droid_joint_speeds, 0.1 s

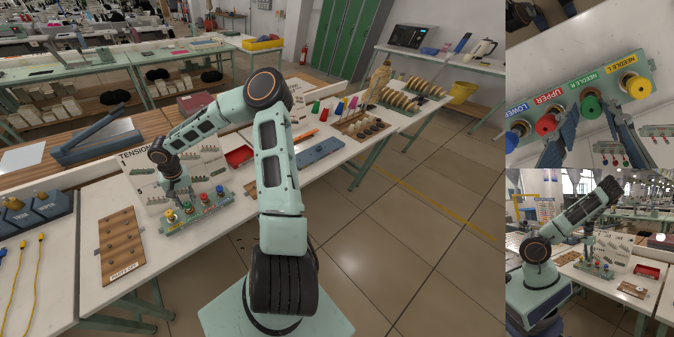R joints 37 56 65 111 -62 58 -113, 484 81 101, 1 0 -100, 16 99 1, 38. Torso joints 386. Base. Camera -13 89 725, 58 -39 -71, -56 -83 0

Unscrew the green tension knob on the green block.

[-0.20, -0.33, -0.36, 0.00, 0.38, -0.28, 2.00, 0.67, -0.001, 0.000, 0.000, 0.00]
